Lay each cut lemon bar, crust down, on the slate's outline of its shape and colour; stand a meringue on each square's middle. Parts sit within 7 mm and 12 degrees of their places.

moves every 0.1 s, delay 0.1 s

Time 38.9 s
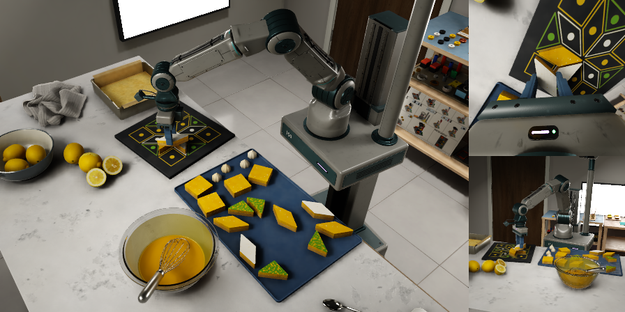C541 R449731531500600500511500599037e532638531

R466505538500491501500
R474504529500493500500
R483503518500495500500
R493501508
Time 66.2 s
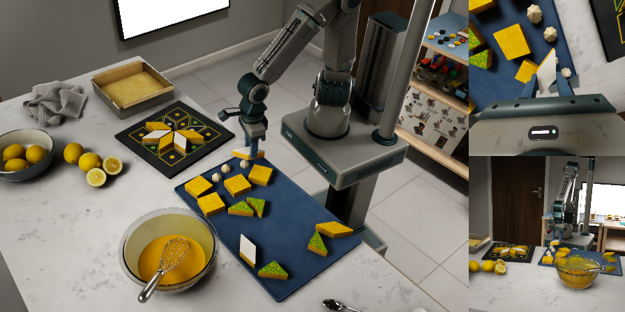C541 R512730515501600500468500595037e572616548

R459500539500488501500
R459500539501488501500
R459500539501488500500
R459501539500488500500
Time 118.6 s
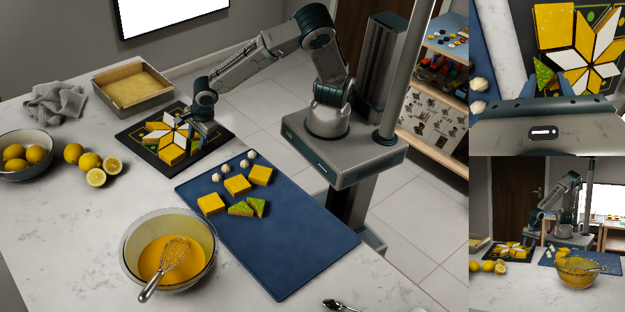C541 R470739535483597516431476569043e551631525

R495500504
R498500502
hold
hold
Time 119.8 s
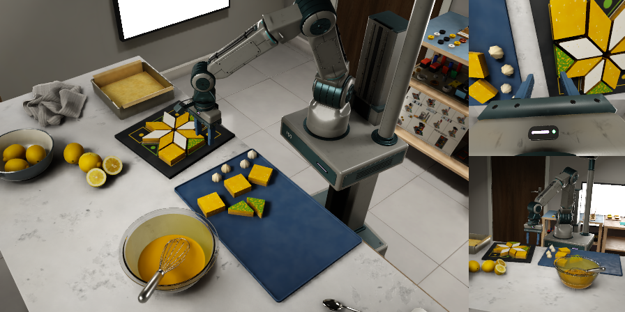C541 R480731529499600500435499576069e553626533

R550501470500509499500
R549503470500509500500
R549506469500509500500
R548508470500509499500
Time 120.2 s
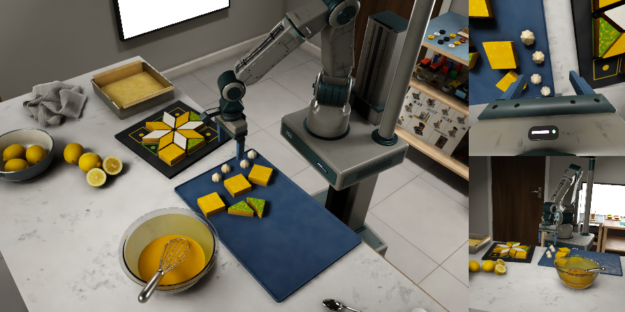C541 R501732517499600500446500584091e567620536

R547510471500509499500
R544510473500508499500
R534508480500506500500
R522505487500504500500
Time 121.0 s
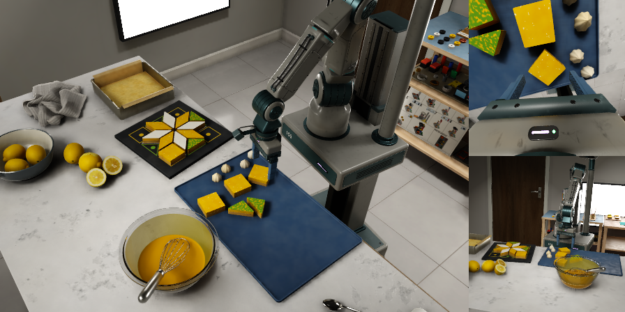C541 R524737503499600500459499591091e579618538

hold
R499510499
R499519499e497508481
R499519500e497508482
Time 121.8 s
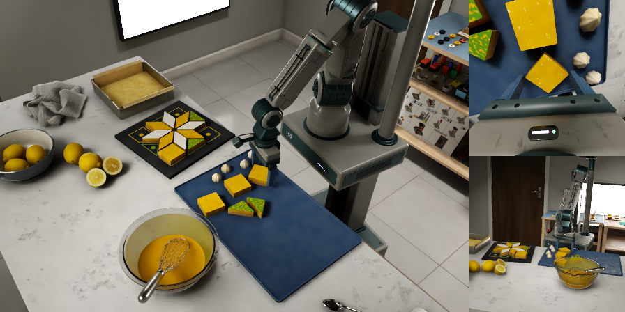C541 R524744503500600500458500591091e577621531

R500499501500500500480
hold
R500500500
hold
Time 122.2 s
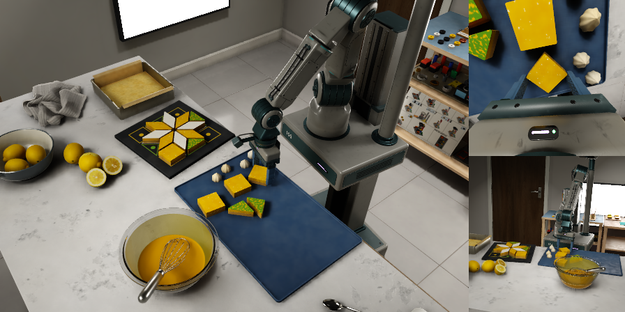C541 R524744503500600500458500591078e577621531

hold
hold
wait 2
R500487500
R499474501
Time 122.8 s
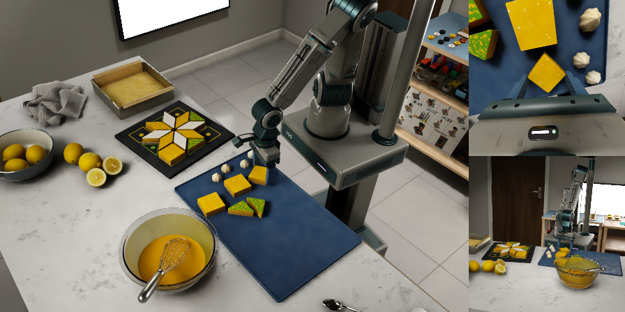C541 R524744503500600500458500591074e577621531

R495471506499502500500
R489478514499504500500
R478486524500506499500
R470490535500508499500
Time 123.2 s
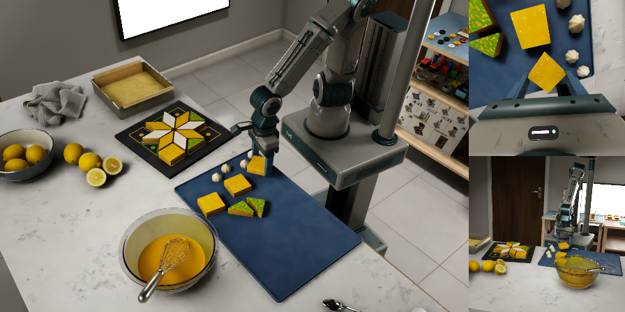C541 R522734505500600500461500592074e578617541

R464494542500509500500
R463496544500510500500e486502498
R463499544501510500500e484505491
R463500544501510501500e480506489
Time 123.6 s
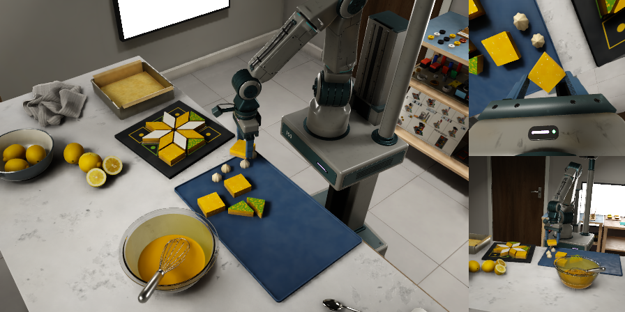C541 R508731521500600499473501596074e573617543

R463502545500510501500e475508489
R463504545500510500500e470510489
R463505542501510500500
R466505539501509500500
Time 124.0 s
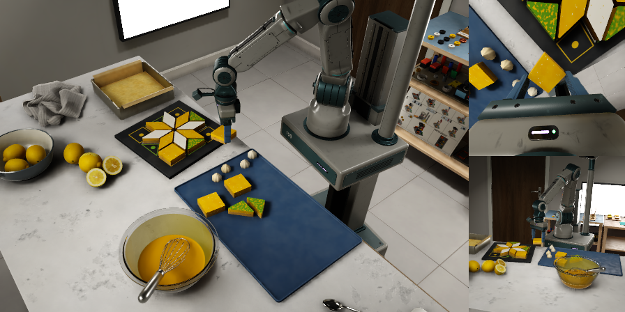C541 R492732540500600499487501599074e563621538

R475504530500507501500
R484502520500504501500
R493500509500502500500
R498500503500501500500
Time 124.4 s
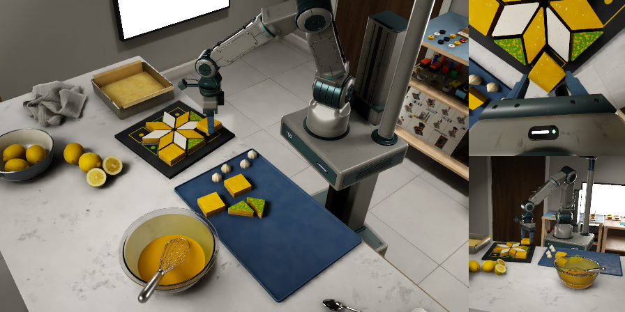C541 R481734552500600500497500600074e552625537

hold
hold
hold
hold
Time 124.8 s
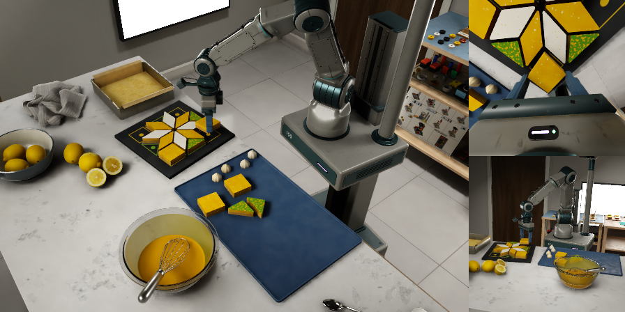C541 R481734553500600500498500600074e551625537

R500509499500501500500
R501518498
R500517499500501500500
R500509500
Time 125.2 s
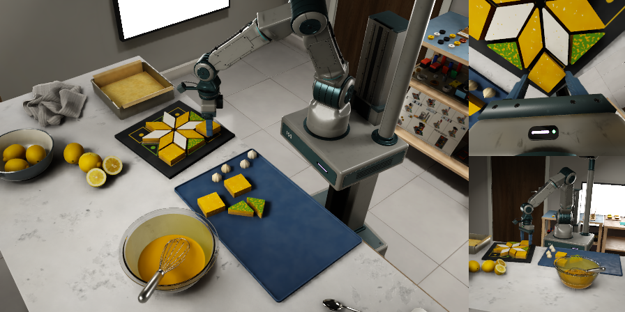C541 R481739552500600500499500600074e549626536

R500506500
R500507500
hold
R500501500500500500513
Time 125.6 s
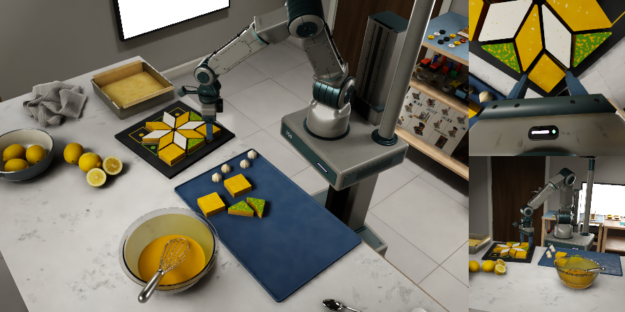C541 R481742552500600500499500600074e547628535

hold
hold
hold
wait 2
R500490500
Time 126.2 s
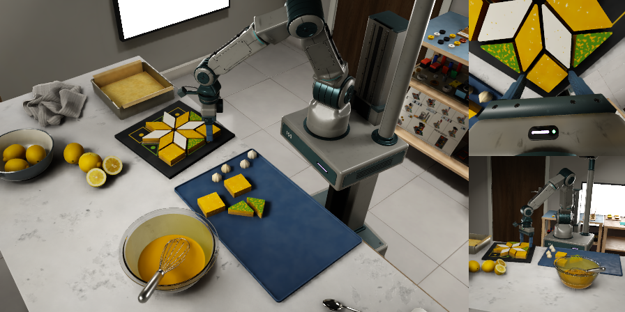C541 R481742552500600500499500600087e547628534

R501481499
R504480493500499500500e516493501
R507486484500497500500
R512491469500494500500
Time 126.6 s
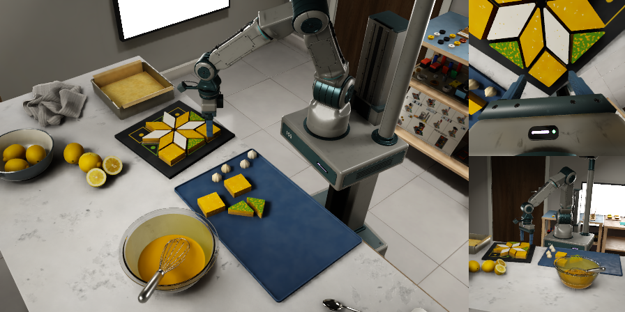C541 R481736551500600500499500600087e551625536

R517494457500492500494
R521496449500490500500
R522498446500490500500
R522498446500490500500e520499489
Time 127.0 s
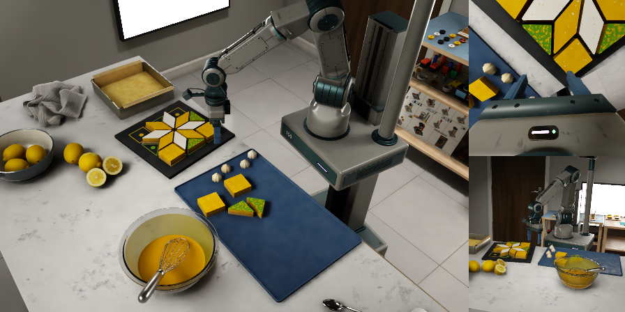C541 R488733535500600500488500599081e560623534

R522499446500490500500e519501487
R522500445500489500500e516503487
R522500446500489500500e514504487
R522501446500490500500e513505485
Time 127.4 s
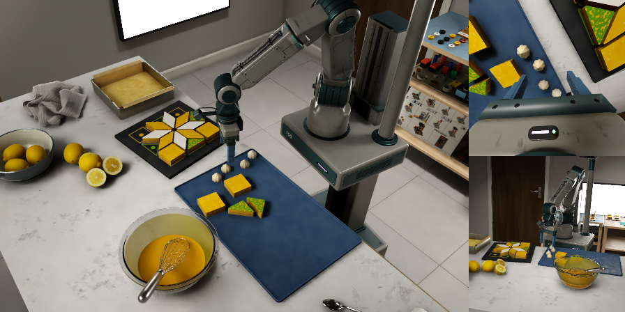C541 R497732513500600500473500596081e568623530

R522502446499490500500e511507483
R522505446499490499500
R522507446500490499500
R522509447500490500500
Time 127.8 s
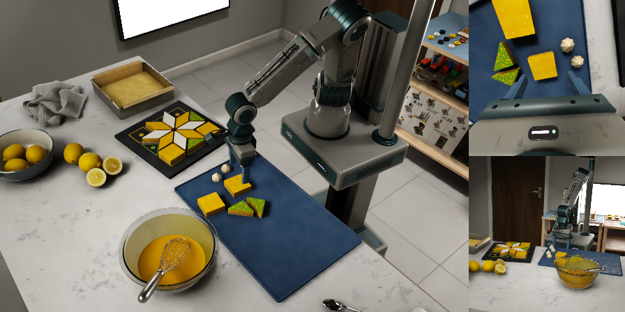C541 R507733491500600500460500591081e573626523

R520508451500490500500
R515506464499493500500
R509504477499496500500
R504502489499498500500
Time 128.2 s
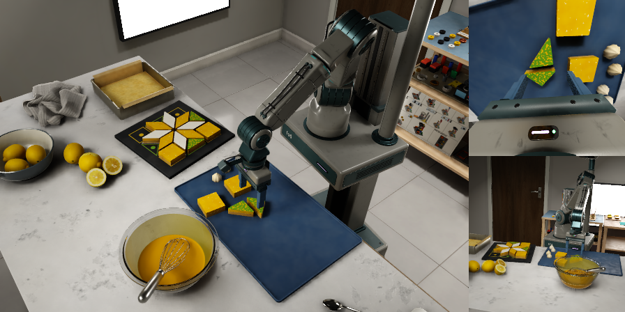C541 R515737471500600501448499585081e575631514

R502500496
hold
hold
hold
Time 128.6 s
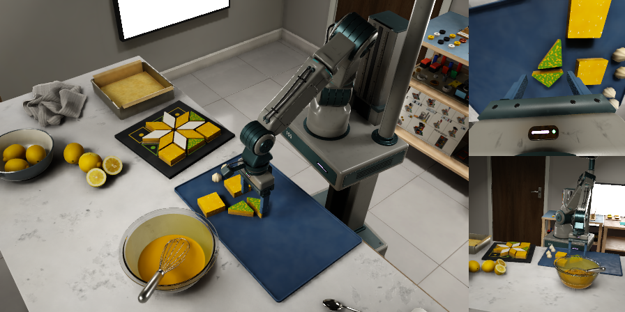C541 R516737468500600500446500584081e576632513

R499510500
R499519500e498509489
R499520500
R499512500
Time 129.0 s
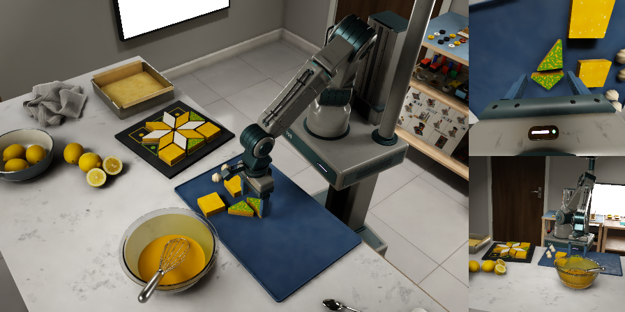C541 R516741468500600500446500584081e575633511

R500505501
hold
hold
R500500500500500500482
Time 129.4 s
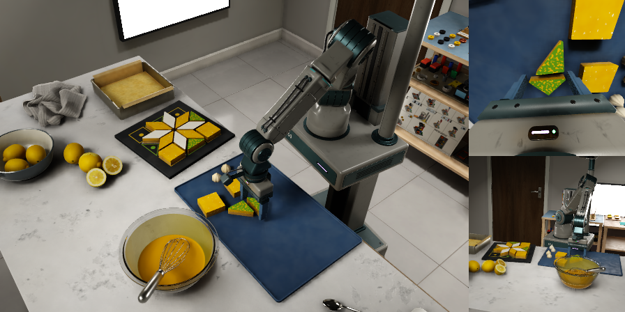C541 R516744468500600500446500584081e575635510

hold
hold
hold
hold
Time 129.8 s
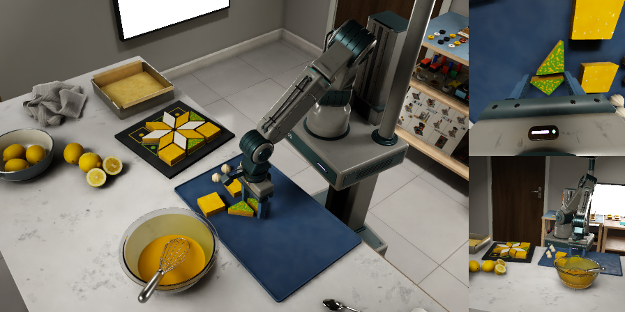C541 R516744468500600500446500584067e575635510

hold
hold
hold
R500486500
R499474501
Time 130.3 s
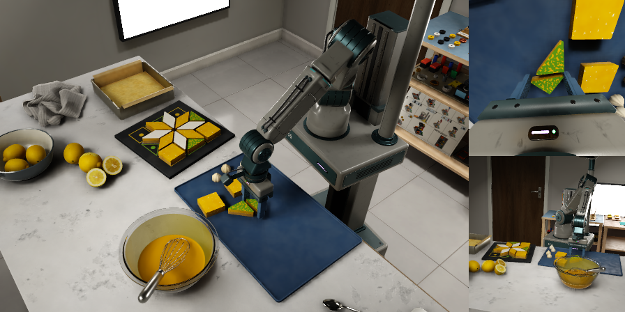C541 R516744468500600500446500584066e575635510

R495471507500502500500
R489477514500505500500
R480484524500509500500
R472489535500513500500
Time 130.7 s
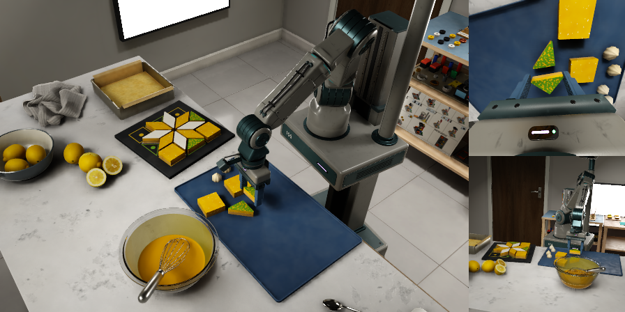C541 R514734471500600500449500586066e575631515

R466493541500515500500e487497507
R464496543500516500500e485499505
R464498543501516500500e483501504
R464498544501516500500e481502504
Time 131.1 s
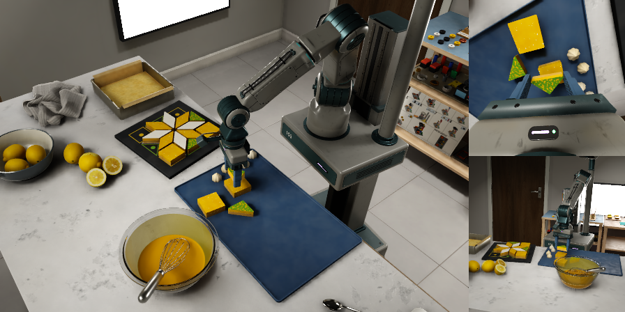C541 R499731488500600500470500596066e570629519

R464498544500516500500e479503503
R465499544500516500500e478504503
R464499544500516500500e476506502
R464500544500516500500
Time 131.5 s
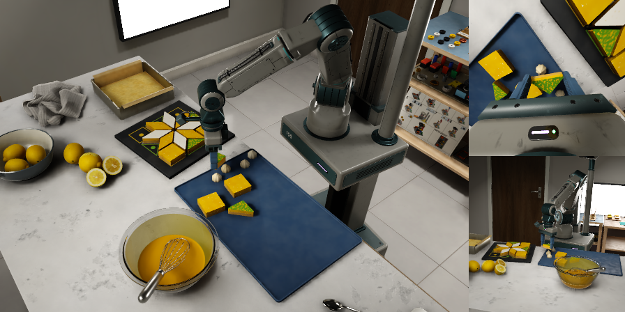C541 R484730506500600500493500600066e561630520

R465500543500516500500
R464500543500516501500
R464499543500517501500
R464499544500517500500e468514503
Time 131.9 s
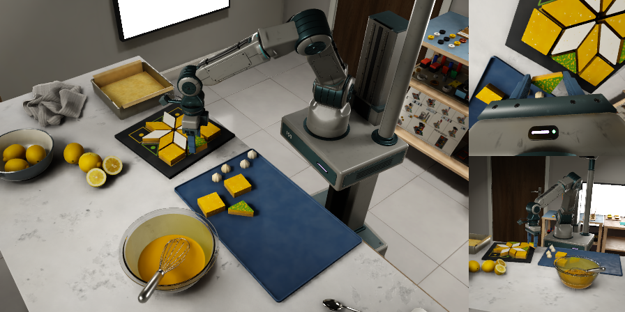C541 R469730524500600500516500599066e550633522

R465500544501516500500
R465500543501516500500
R464501543500516500500
R464502544500516501500
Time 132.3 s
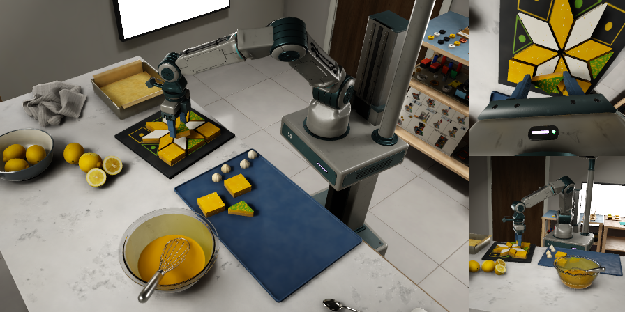C541 R454730542500600500540500592066e536640524

R464504544500516501500e464522515
R465505542500516500500e463525517
R466506542500515500500e464526521
R468506539500514501500e468524523
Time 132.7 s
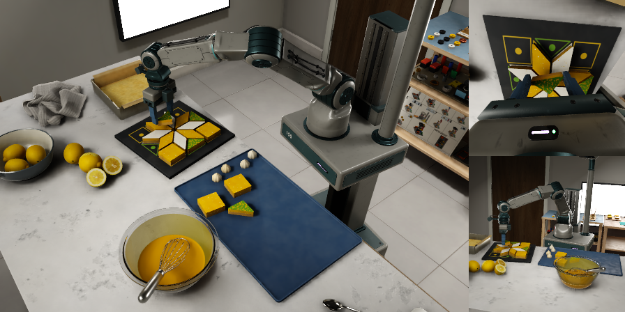C541 R439732560501600500559499580066e520649531

R476504530500511501500e476519519
R484503519500507500500
R493502508500504500500
R498500502
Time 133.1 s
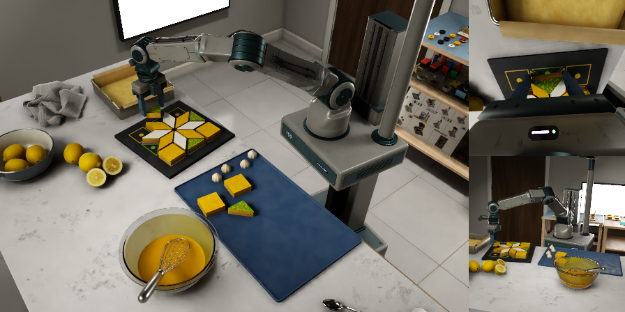C541 R430734571501600500570500571066e510657539

R500499500500500501500
hold
hold
hold
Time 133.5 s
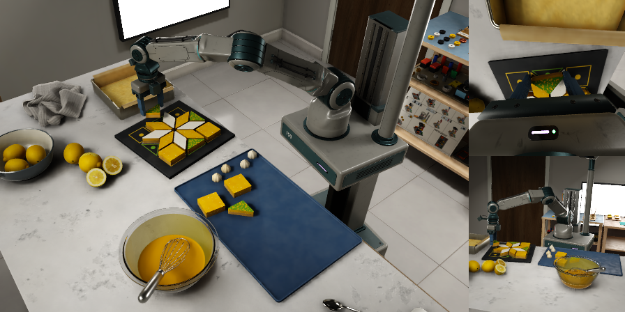C541 R429734571500600500571500571066e509657539

hold
hold
R500499499
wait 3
R500512501500501500500
R500524502
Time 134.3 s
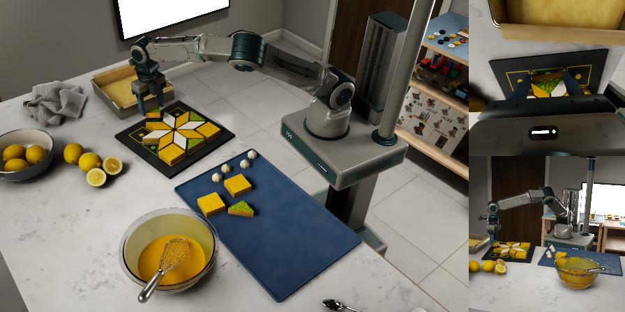C541 R429734571500600500571500571066e509657539

R499523502
R499513501
R500504500
R501502500500501500511
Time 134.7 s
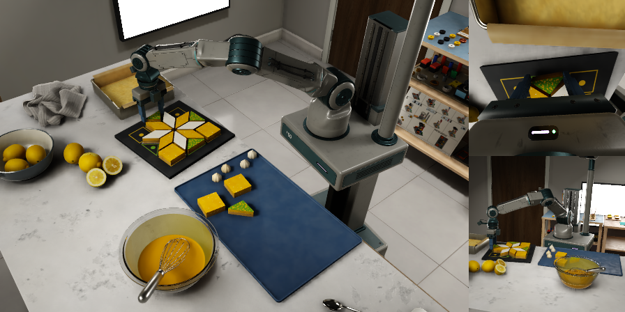C541 R429741572500600500571500570066e508660539

hold
R500500500500500500500
hold
hold
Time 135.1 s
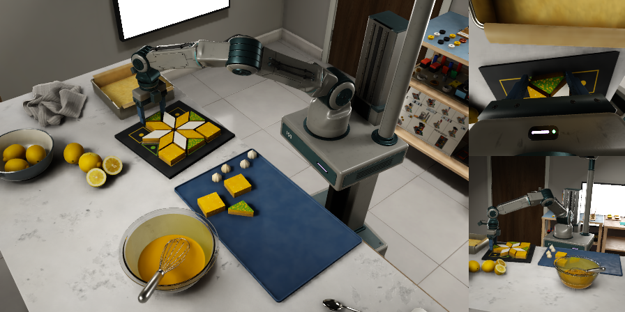C541 R429742571500600500572500570077e508660539

hold
R500490500
R501481499
R505479494500499500500
R510485487500498500500
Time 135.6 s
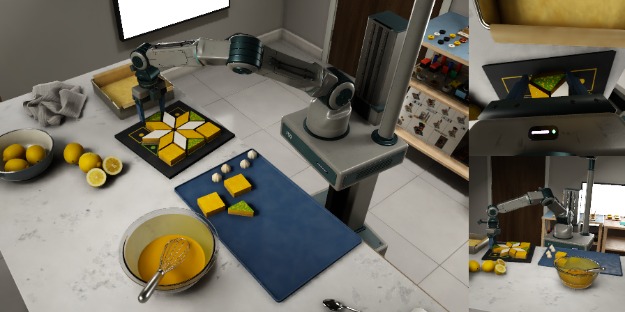C541 R429738571500600500572500570077e508659539

R518490475500496500500e519486481
R526493465500494500472
R531496458500493500500
R532497458500493500500
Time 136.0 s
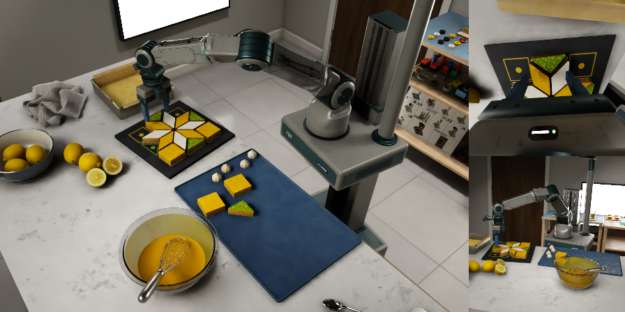C541 R436734562500600500568500574075e516652532

R533498458500492499500
R533499457500492499500e534485478
R533499456500493500500
R533499456500493500500
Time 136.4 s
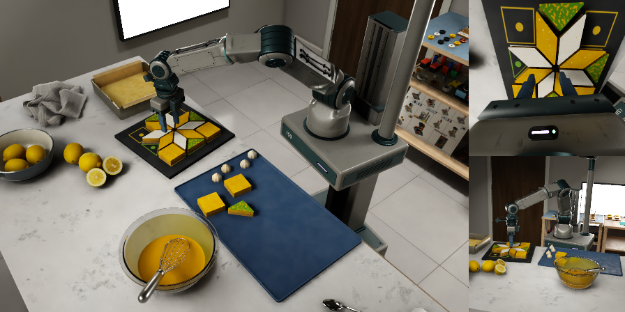C541 R450733545500600500559500581049e530645524

R533499457500492499500
R532500457500492499500
R532500456500493500500e532492487
R533500457500493500500e532493487
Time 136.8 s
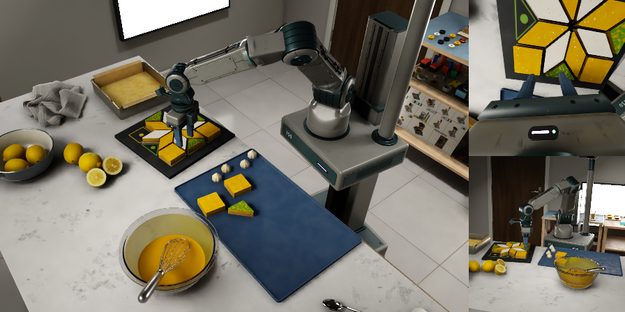C541 R464732526500600500550500587049e544639518

R533500457500493500500
R533500457500492500500
R533500456500492500500
R533500456500493499500
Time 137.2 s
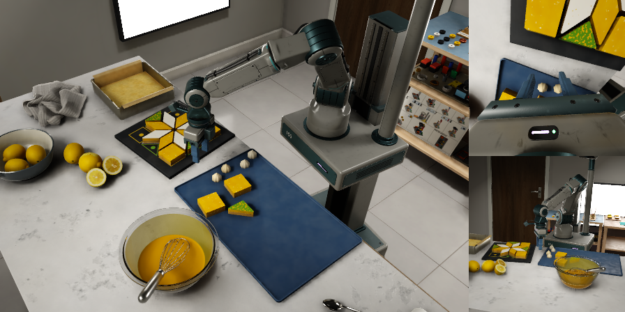C541 R478733509499600500541500591049e557636514

R532501457500493499500e525500491
R532503457500493500500e524502491
R533505456500492500500e523503491
R533507457499492500500e520504490
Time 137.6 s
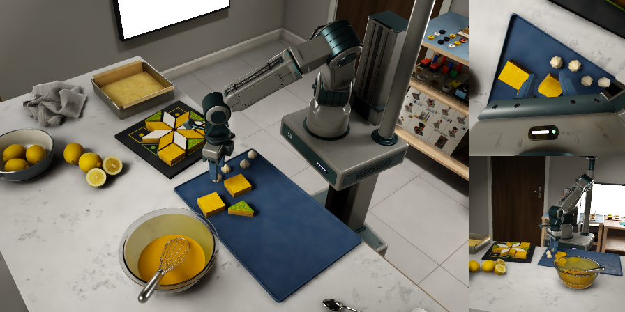C541 R491733491500600501531500595049e568635510

R531508458499493500500
R529508461500494500500
R522506471500495500500
R514505482500497499500
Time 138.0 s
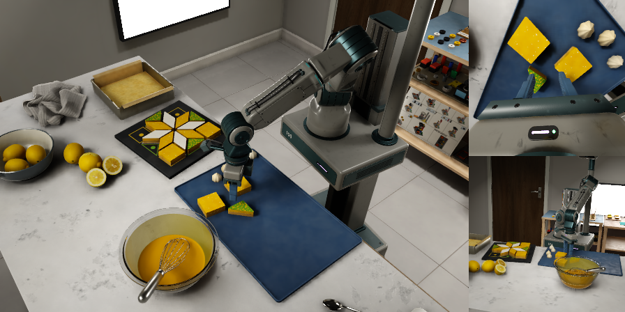C541 R505736473499600500521500598049e576638506

R506502491
R502500497500499500500
hold
hold
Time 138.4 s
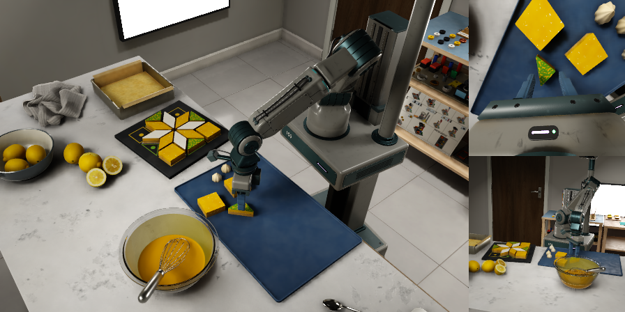C541 R508737468500600501518499598049e578639505

hold
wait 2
R499500501
hold
hold
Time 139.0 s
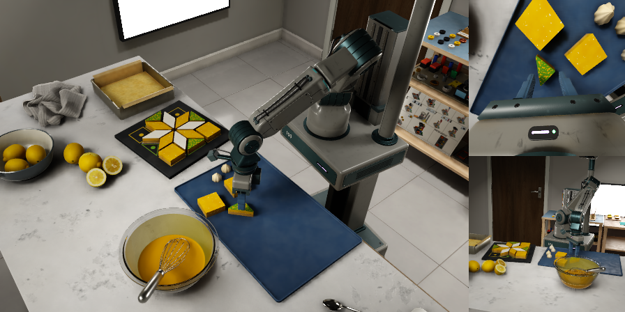C541 R508737468500600500517500598049e578638505

hold
R500511500
R499520500
R499520500
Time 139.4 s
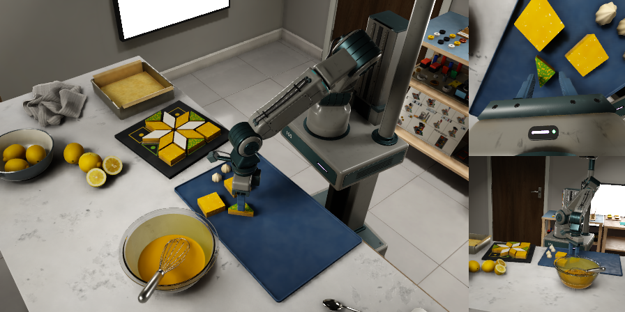C541 R508740469500600500517500598049e577639505

R500512499
R501505500
hold
hold
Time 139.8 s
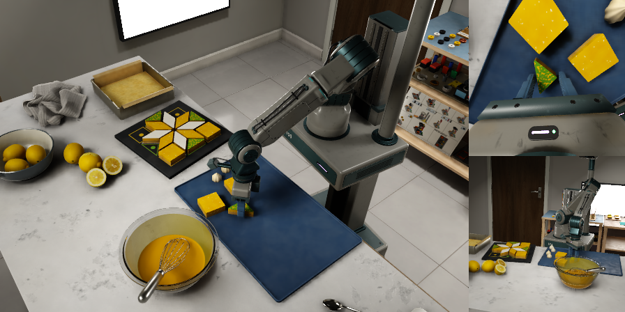C541 R508745468500600500517500598049e576641502

R500500500499500500485
hold
hold
hold
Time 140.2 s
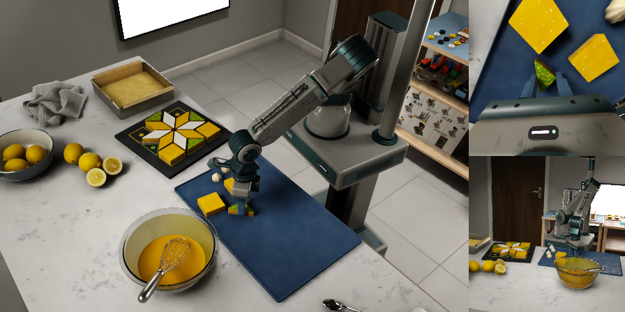C541 R508745468500600500517500598037e576641503

hold
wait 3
R500486500
R499474501e506492508
R494470506500502500500
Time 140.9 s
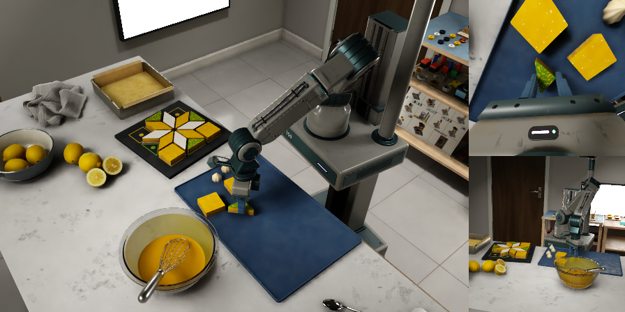C541 R508741468500600500517500598035e576640503

R487477511500503500500
R475484520500505500500
R466490529500507500500
R460494534500509500500
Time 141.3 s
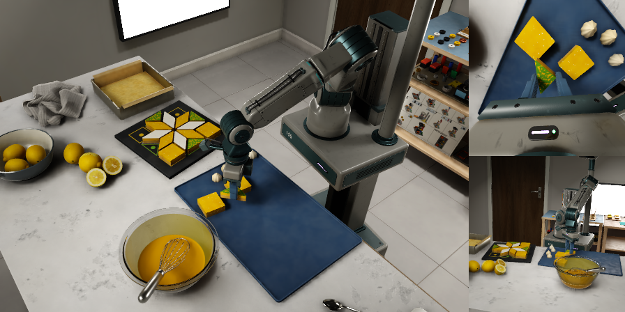C541 R501732474500600500523500597035e575637507

R458496536500510500500e473505501
R457497537500510500500
R457498536501509500500
R457498536500509500500
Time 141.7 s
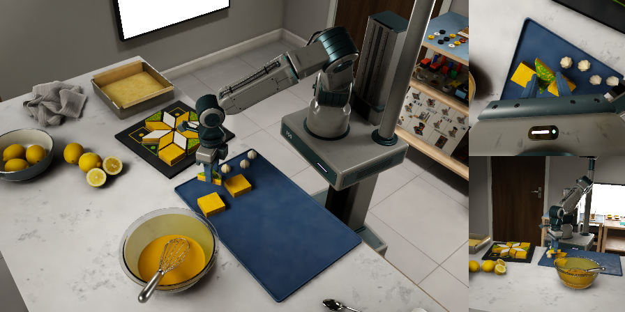C541 R486731487500600500535500594035e564638508

R458499536500510500500
R458499537500510500500e467512504
R458499536500509500500e466515504
R457501536500509501500
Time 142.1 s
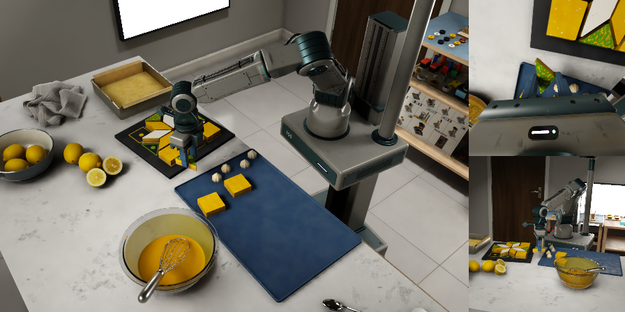C541 R466730504500600500549500587035e550642510

R457502536500510501500
R458503537500510500500
R458505536500509500500
R459506535500509500500
